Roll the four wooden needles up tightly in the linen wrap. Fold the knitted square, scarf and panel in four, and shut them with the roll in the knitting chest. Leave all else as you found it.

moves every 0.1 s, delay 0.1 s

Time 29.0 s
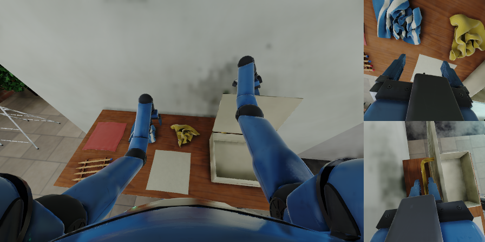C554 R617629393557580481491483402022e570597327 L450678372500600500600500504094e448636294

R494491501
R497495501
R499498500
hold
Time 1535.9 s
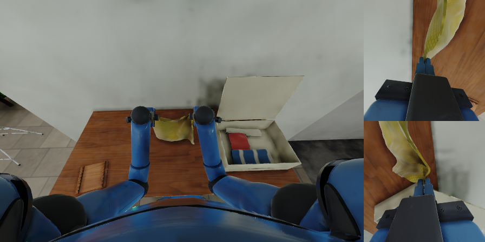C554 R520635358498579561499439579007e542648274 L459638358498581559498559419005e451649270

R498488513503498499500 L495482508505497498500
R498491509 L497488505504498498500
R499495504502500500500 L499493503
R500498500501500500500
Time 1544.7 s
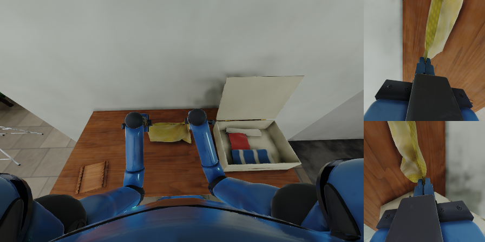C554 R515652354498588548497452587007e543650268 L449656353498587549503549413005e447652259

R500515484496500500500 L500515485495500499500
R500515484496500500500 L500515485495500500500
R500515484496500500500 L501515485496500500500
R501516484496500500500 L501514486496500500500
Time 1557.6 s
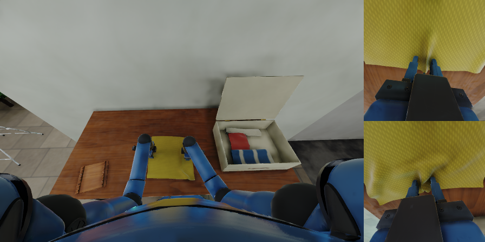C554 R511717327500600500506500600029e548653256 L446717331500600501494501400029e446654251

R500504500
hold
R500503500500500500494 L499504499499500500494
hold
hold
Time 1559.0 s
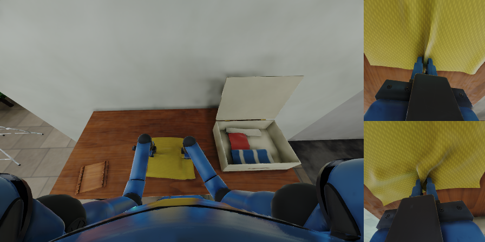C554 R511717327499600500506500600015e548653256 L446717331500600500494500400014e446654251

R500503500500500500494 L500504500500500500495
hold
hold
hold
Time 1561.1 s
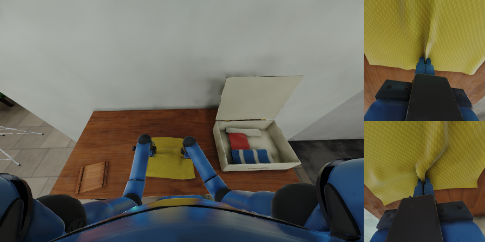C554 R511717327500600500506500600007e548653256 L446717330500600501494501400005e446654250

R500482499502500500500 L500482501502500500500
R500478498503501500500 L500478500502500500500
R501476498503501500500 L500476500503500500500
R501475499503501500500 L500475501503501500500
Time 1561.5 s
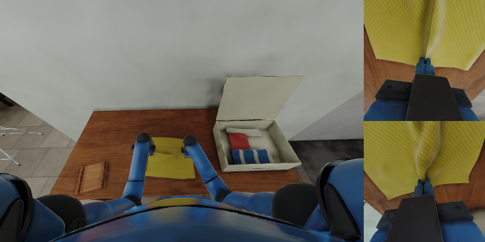C554 R511710326499600503507497600006e549654254 L446710331500600503494503400005e446654249

R500475499504501500500 L500475502504502500500
R500476499505502500500 L501476504505502500500
R501477498505502500500 L501476503505502501500
R501476497505502500500 L502475503505502501500
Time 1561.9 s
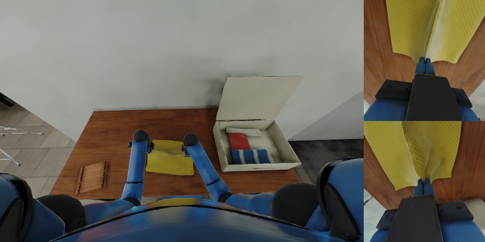C554 R511697326499599510509490599006e550654251 L446698332500599510491510401005e447654247

R501475497506503501500 L502475503505503500500
R501476497506503501500 L502475504506503500500
R502476497506504501500 L503476505507504501500
R502476496506505501500 L504477507507505502500
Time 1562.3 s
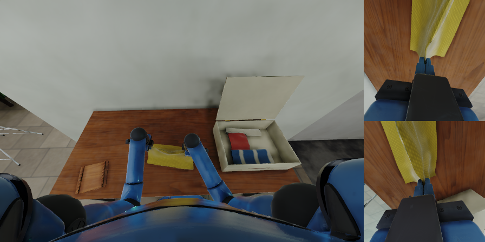C554 R512687325499598519513482597006e552654248 L447686333499598519487518403005e447654246

R502477495506506501500 L505477509506506502500
R503479494507506502500 L506479510506507502500
R503482494506506502500 L506482509506507502500
R502486496505506502500 L505486507505505501500
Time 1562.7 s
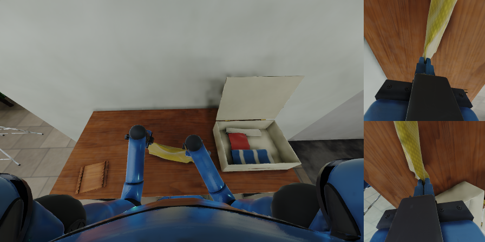C554 R513677322498596528522473594006e554654244 L449677337498596528477527406005e447654248

R501490497504504501500 L503490505504503501500
R501495498502502500500 L501495503502502501500
L500498501501501500500
L500500500
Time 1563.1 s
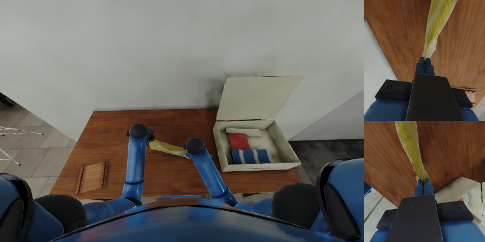C554 R514673321499595533527469591006e555654243 L450673339498595532473531409005e447654249

R500499500
R500499500
hold
hold
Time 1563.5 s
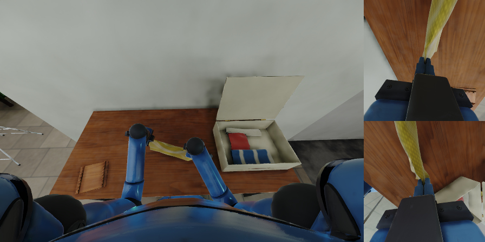C554 R514673321499595532527469591006e554654243 L450673339499595533473531409005e447654249

hold
hold
hold
hold
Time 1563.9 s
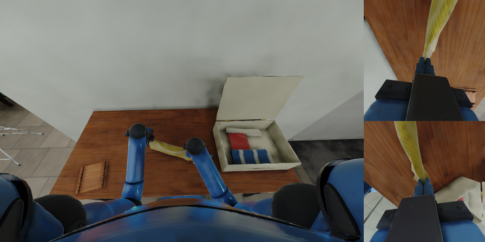C554 R514673321499595532527469591006e554654243 L450673339499595533473531409005e447654249

hold
hold
hold
hold
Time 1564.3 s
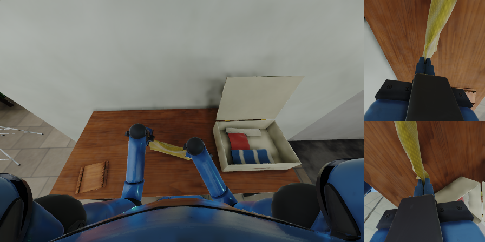C554 R514673321499595532527469591006e554654243 L450673339499595533473531409005e447654249

hold
hold
hold
hold
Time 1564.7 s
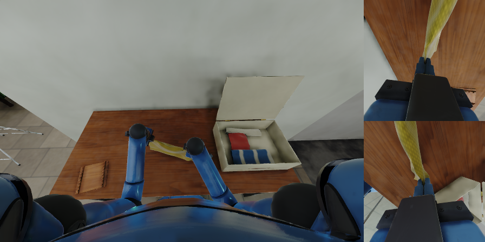C554 R514673321499595532527469591006e554654243 L450673339499595533473531409005e447654249

hold
hold
hold
hold
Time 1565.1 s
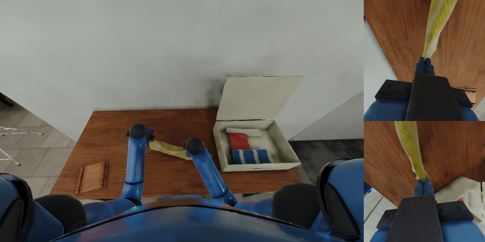C554 R514673321499595532527469591006e554654243 L450673339499595533473531409005e447654249

hold
hold
hold
hold
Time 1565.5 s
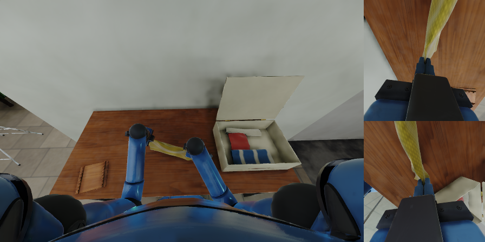C554 R514673321499595532527469591006e554654243 L450673339499595533473531409005e447654249

R502500499501502501500 L504499503500502501500
R505499498501504502500 L509499507500504502500
R508499496501506502500 L514499510501507502500
R510499495501508502500 L518499513501509503500
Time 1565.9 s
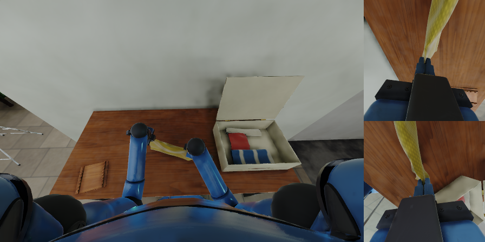C554 R515673321498594533530469590006e555654242 L452673340498595532470530410005e448654250

R512499495501510503500 L521499515501509503500
R513499495501510504500 L523498517501510503500
R512499494500510504500 L524499517501511504500
R512499494500510504500 L525499516501511504500
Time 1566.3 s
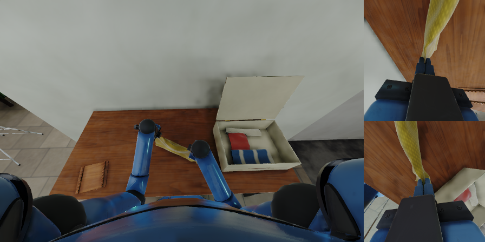C554 R520673318498594534545470584006e558654237 L462673348499594534454530416005e450652258

R512500494500510503500 L525500516500511503490
R511500495500511503500 L524500516500510503500
R510500495500511504500 L524499515500510504500
R510500496500510504500 L525499514500511504500
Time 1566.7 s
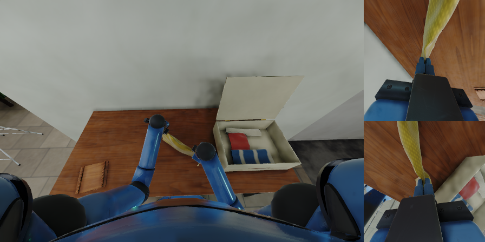C554 R525673316499594534559473576006e560653232 L473673355499594534440527424005e455650266

R510500496500510504500 L526500514500511503500
R510501496500510503500 L526500514500510503500
R509500497500510503500 L526500514500510504500
R509500497500511504500 L526499513500510504500
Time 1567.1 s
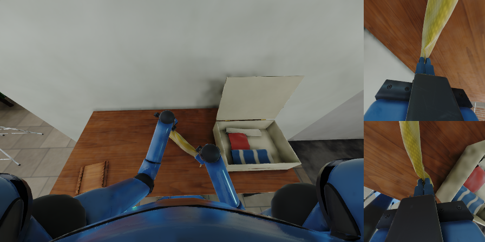C554 R529673314499594534571477566006e561653229 L485673362499594534428522435004e460647273

R509500497500511504500 L526499512501510503500
R508500497500510504500 L527500512501510503500
R507500498500510504500 L527500511500510503500
R507500499500510503500 L527499511500511503500
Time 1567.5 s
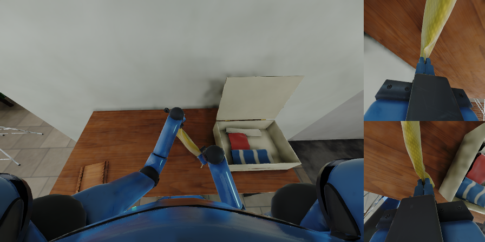C554 R533673313498594534582482554006e561652226 L496673367498594534418518446004e466643279

R507500499500510503500 L527500511500511504500
R507500499500510504500 L526500511500510504500
R507500500500510504500 L525499510500509503500
R506499500500509503500 L522499508500508502500
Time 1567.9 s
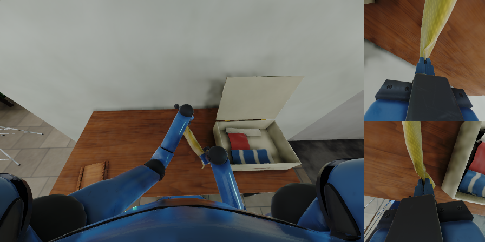C554 R536673313498594535590486541006e561652224 L508673372498594534410513459004e472638285

R504499500500507502500 L517500505500506502500
R502500499499505502500 L512500504500505502500
R501503499 L506502502
R500506500499501500500 L502505500499501500500
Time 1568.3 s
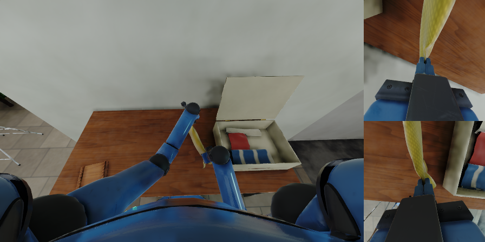C554 R538673313498594534594490533006e560652224 L515674375498594534406510467004e476635288

R497509499 L498509499
R494511498499500500500 L494511498499501500500
R492511497499500500500 L491512496499501500500
R489510496499500500500 L489510496499500499500
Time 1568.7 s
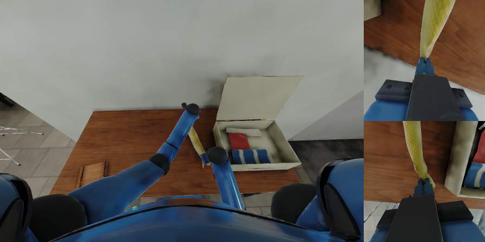C554 R536678312499595533594490533006e562652223 L513678374499595532406510467004e474636286

R487508494499500499500 L486507496499500499500
R486505494499501498500 L485505495499501499500
R485504494500501498500 L485504494500501498500
R485503495500501498500 L485504494500501498500
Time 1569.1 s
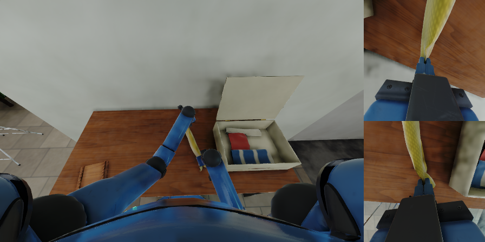C554 R530681310501595531594488532006e564652225 L508681372501595531406511467004e470639283

R485503494 L485503494500501498500
R485503494500501499500 L485503494
R485504495499501498500 L485505495500501498500
R485505495499501498500 L486506495499501498500
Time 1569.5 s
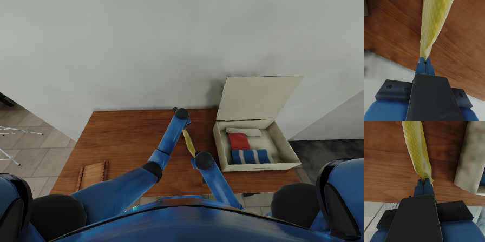C554 R524683307504595531594486531006e566652228 L501683369504595531406514468004e465643279

R486507495499501498500 L486508495498501498500
R487509495498500498500 L487508495498501498500
R487510496498500499500 L487510495498501498500
R488510495498501499500 L488510495498501498500
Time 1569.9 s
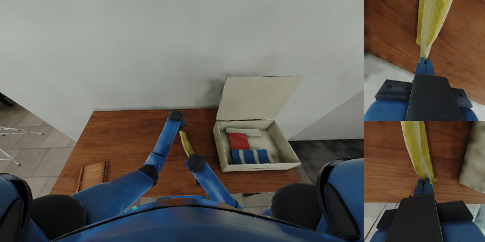C554 R518686305507595529594484531006e565653232 L495686367507596528406516469004e461645277

R488510495497501498500 L488510496
R488510496 L488510496498501499500
R488511496498500498500 L488511495497501498500
R488511495497500498500 L488511495
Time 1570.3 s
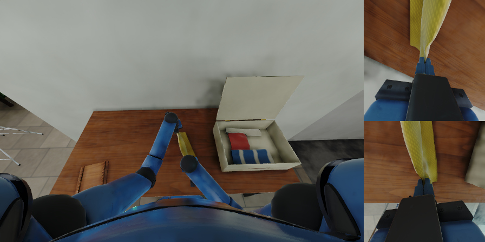C554 R512691304510596526593482531006e563654236 L490691365510596525407517469004e458646275

R488510495497501499500 L488511496498500498500
R489510495498501499500 L488511496498500498500
R489511496498500498500 L489511495498501498500
R489512496497500498500 L489511495498501498500
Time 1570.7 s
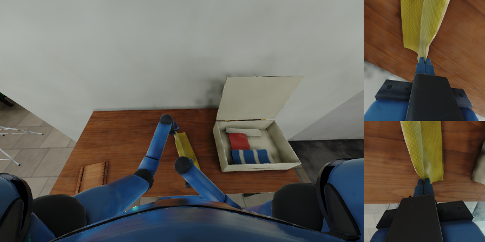C554 R507696301512597522593481531006e560654239 L484696363512597522407519469004e456647273

R489512496497501498500 L489511496497500498500
R488511496498501499500 L488512496497500498500
R489511496497500499500 L489512496497501498500
R490512496497500498500 L490512496
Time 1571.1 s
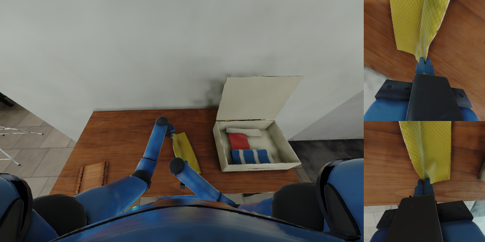C554 R502701300515597518593480531006e557654242 L479701361515597518407521468004e453648273

R490512496497500498500 L490512496498500499500
R490512496497500499500 L490512496497500498500
R489512496498500499500 L490512496497500498500
R489512496497500498500 L490513496497500498500
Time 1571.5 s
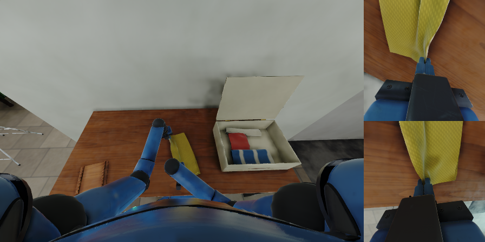C554 R498707298517598514592479532006e553654245 L475707360518597514408521467004e452648273

R490512497497501499500 L490513496497500499500
R490512497497501499500 L490512496497501499500
R491512497498500499500 L491511496498501498500
R491510497498500499500 L491510496498500498500
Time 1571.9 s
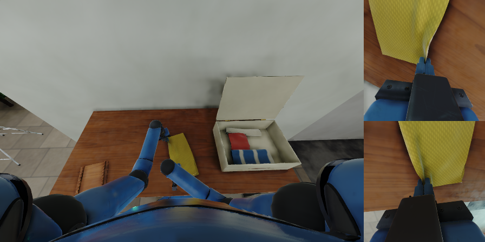C554 R493712297519598510592478533006e548654248 L471713358520598509408522467004e450648273

R493507497 L493507497
R495504498499500499500 L495504498
R498504498 L497502498
R499503499
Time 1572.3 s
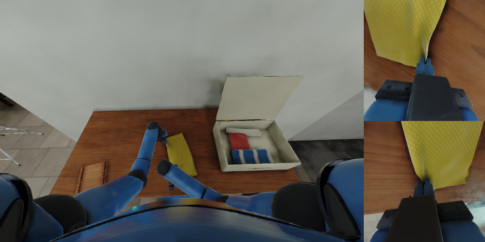C554 R490715296521597508592477533007e546654249 L468715357521597508409523466004e449648273

hold
hold
R498502499498499504509 L498499500498500503512
R497501498497499508521 L497498499497500507524
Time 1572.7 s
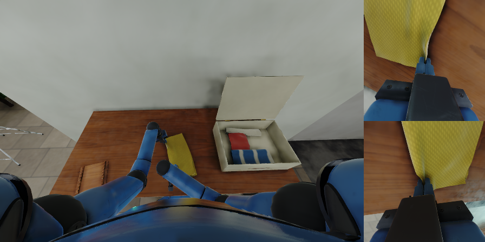C554 R490715296520598507592479534006e546654249 L467715357519598507408520466004e449648274

R496501498496500510500 L496498499496500510500
R495501498496500511526 L495499499496500511528
R495501498496500511500 L495499499497500510500
R496500498497500509500 L495500498497500508500
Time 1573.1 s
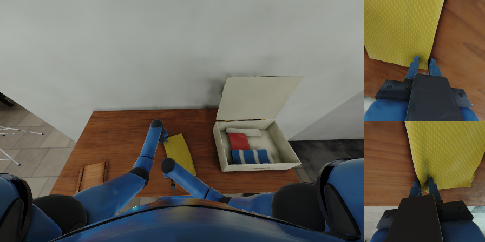C554 R488715295505600502594495534032e550654247 L465715356504600502406505465032e452646276

R494499497498500506500 L494499498498500505500
R491499496 L491499497
R489499496 L490499495
R490498497 L490498496
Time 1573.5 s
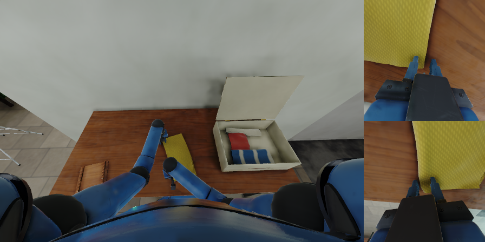C554 R484715293500600500594500535032e550654247 L462715355500600500406500465032e451646276

R493495498 L493496498
R496492498500500500508 L496493498500500500508
R499486499 L498485499
R500481500 L500480500
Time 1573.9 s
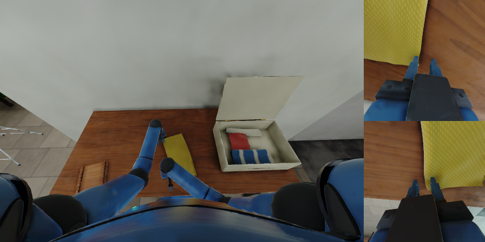C554 R483711293500600500594500535032e549654248 L460711354500600500406500465038e451647274

R500486500 L500485500
R500495500
hold
R500500500
hold
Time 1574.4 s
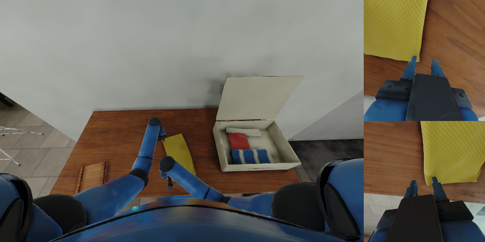C554 R483707293500600500594500534040e549654248 L460707354500600500406500465040e451647274

hold
R501493500502500500503 L502493500502500500503
R504487502504499500506 L502487500504499500506
R511487505504494500500 L500488498503494500500
R518492509503489500509 L497492495501489499505
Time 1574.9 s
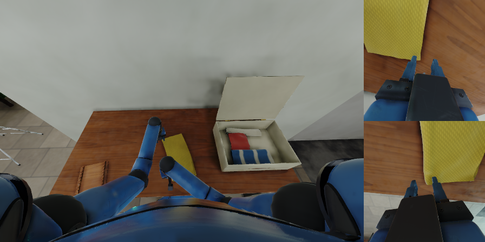C554 R484704293499600504593499536040e551654246 L460704354500600504407501464046e451648272

R521496512502486499500 L496496493500486499500
R523499514501484499500 L495499492500484499500
R522500516501483499500 L496500490499483499500
R520500516501483499504 L497500489499483498504
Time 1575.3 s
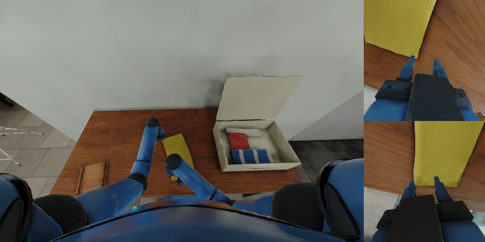C554 R493702299499600506583498556049e554654244 L458702351501600504417503444049e449649269

R519500517501484499500 L498500489499484498500
R518500518501484499500 L499500487499484498500
R517500519501483500500 L501499487499483498500
R515499519501483500505 L503500487499483498505
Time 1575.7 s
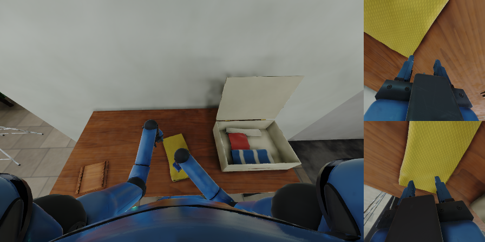C554 R502702307498600506566496575053e555654243 L458702346503600503434504425053e449651264

R513499519501484499500 L505500487499484498500
R512500520500484499500 L506500486499484498500
R510500519500483499500 L507500486499484498500
R509500519501483499504 L509500486499484498504
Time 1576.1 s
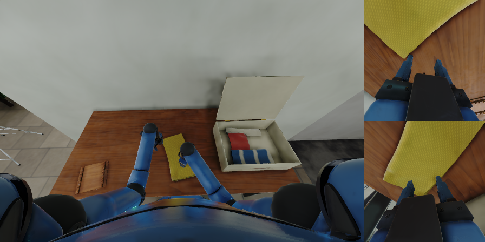C554 R507702316497600506545496589058e552654247 L460702340505600503456505411058e449652258

R507499519501484499500 L510500487499484498500
R506499518501484500500 L511500488499484498500
R505500517500483500500 L513500489500484498500
R504500517500483499505 L515500489500483498505
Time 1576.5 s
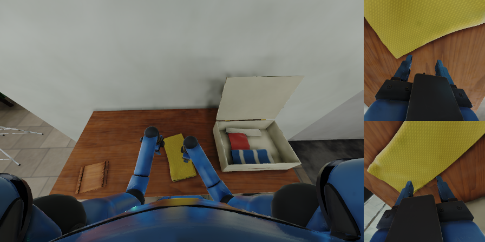C554 R510702324496600506521495598062e550654251 L465702334507600503479505402062e449653253

R502499517501484499500 L515500489500483497500
R501500515501484500500 L516499490500484497500
R500500514500484500500 L517500491500484498500
R499499512500484499504 L518500493500484498504
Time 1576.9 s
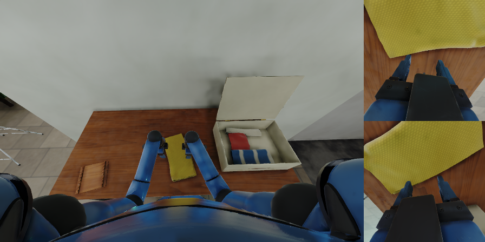C554 R511702331495600505496495600067e548653257 L472702330510599506505505400067e449654248

R499499511500485499500 L517500495500485498500
R499500509500486500500 L516500496500487498500
R499500507500489500500 L513500497500490498500
R499499505501493500500 L509499497500493499500
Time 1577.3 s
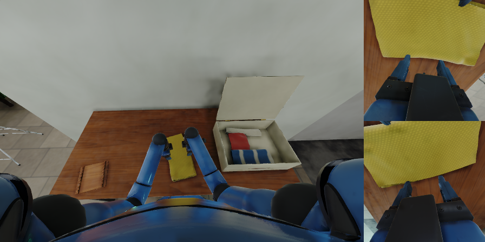C554 R511702335495600503473495596071e546652261 L479702327511599508526505404071e449654247

R499499503501497500500 L504499498500496499500
R500500500500499500500
L500500500
R500500500
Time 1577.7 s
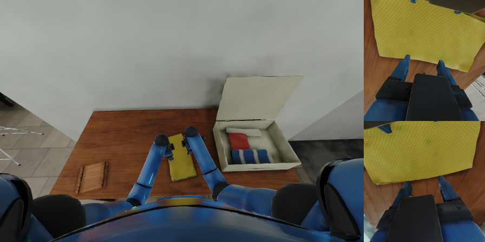C554 R510702336495600504469495595071e546652262 L481702327512599509531505405071e449654246

hold
hold
R500503498 L500503498
R500508496499500500500 L501508496499500500500
R499513494498500501500 L501513494498500500500
